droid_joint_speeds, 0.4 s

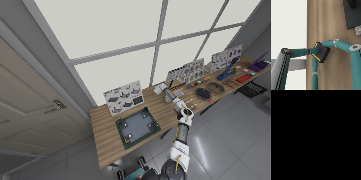R joints 90 61 -86 56 -133 49 57, 789 -703 48, 56 -55 -62, -44 43 -79, 26, tips 0 3 196, 25 11 198, -26 12 199. Torso joints 246. Base. Camera 167 -46 964, 59 -29 -75, -44 -90 0

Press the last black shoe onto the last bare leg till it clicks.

[0.14, 0.03, -0.10, 0.39, -0.17, 0.48, 0.46, 0.94, 0.000, -0.004, 0.001, -0.003, 0.005, 0.000, 0.000, 0.002, 0.000, 0.002, 0.000, 0.000, 0.000]
